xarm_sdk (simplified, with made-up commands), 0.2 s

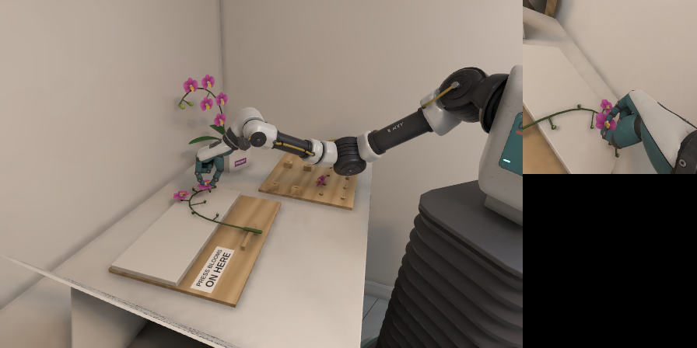R 575 -505 900, 14 -5 -99, 96 -25 14, 4, tips 16 33 124, 16 61 125, 7 44 68, -10 41 60, -21 40 55. Base. Camera 694 279 1333, -31 -83 -46, -94 34 2
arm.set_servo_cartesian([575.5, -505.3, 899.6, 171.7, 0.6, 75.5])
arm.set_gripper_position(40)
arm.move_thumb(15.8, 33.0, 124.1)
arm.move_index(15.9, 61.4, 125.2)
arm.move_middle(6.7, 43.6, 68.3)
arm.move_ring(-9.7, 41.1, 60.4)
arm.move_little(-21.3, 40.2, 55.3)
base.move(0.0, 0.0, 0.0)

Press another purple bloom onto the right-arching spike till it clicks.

arm.set_servo_cartesian([586.6, -533.2, 898.5, 169.6, 0.2, 67.5])
arm.set_gripper_position(0)
arm.move_thumb(16.3, 36.9, 123.1)
arm.move_index(16.5, 56.6, 123.9)
arm.move_middle(6.6, 43.5, 68.2)
arm.move_ring(-9.7, 41.1, 60.1)
arm.move_little(-21.0, 40.2, 55.3)
base.move(0.0, 0.1, 0.0)
